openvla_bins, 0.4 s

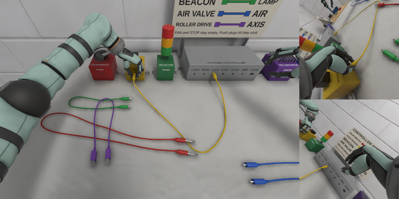R 348 -90 398, -28 7 96, -33 -94 -3, 21, tips 13 23 105, 18 56 105, 3 56 105. L -62 -99 567, 0 65 76, -100 0 0, 7, tips 14 -29 104, 20 -48 105, 3 -49 105. Base. Head 0 34. Camera 409, 0 -66 -75

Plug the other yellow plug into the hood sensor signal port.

128 128 128 128 128 128 66 128 128 128 128 128 128 128 128 128 127 126 130 128 128 128 0 130 127 128 128 128 128 128 127 129 128 128 128 128 128
